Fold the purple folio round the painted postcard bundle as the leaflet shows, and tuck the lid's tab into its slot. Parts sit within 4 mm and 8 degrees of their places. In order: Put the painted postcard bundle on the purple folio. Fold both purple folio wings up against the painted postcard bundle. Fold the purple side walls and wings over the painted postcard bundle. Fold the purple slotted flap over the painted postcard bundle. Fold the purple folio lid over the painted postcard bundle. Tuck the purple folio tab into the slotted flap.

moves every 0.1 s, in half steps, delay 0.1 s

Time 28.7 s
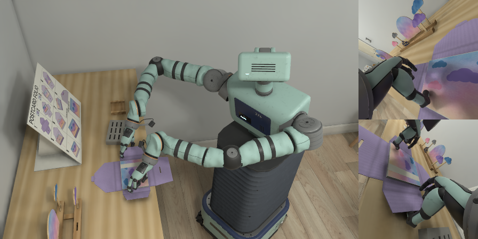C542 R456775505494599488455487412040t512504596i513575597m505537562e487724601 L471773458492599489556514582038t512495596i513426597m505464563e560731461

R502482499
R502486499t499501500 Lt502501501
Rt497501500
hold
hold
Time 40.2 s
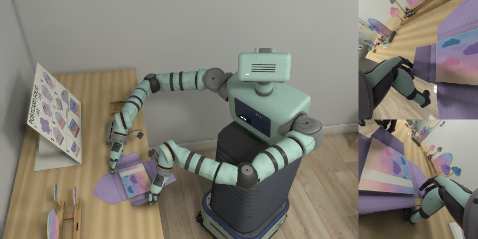C542 R447775483496599487468486406038t515506596i513575597m505537562e481734580 L490774449505599513541486590039t512496596i513426598m505463563e569729439

Rt496497501 Li500499500
Rt496497501
Rt496497501
hold
L500498500
Rt496496500
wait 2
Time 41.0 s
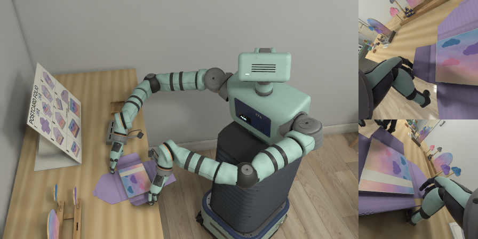C542 R448774483496599487468487406038t513505597i513575597m505537562e481734580 L490774449506599513541486590039t513496596i513426598m505463563e569729439

hold
L503498498504506502500
L504496495507514502500
Rt498496500 L505494494509522506500
L506492495513528508500
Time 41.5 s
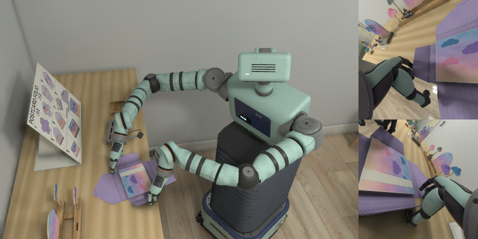C542 R447774483496599487468487406039t512504597i513575597m505537562e481734580 L490774448505599515548484586039t513496596i513425598m505463563e572730436

Rt499496500 L505490496513526508500
L502488496514524509500
L500488500517520510500
L498486501515518511500
Rt500497501 L498488504511514509500
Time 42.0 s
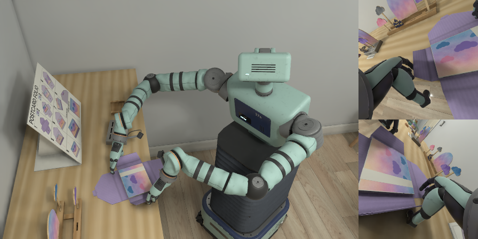C542 R447775483496599487468487406040t512504596i513575597m505537562e481734580 L490771448501596528568478571039t513496596i513425598m505463563e578733429

L498488507509510506500
L495490511505506504500
L495496511501504502500
Rt501497500 L497498510
L499500508500502500500i500500499
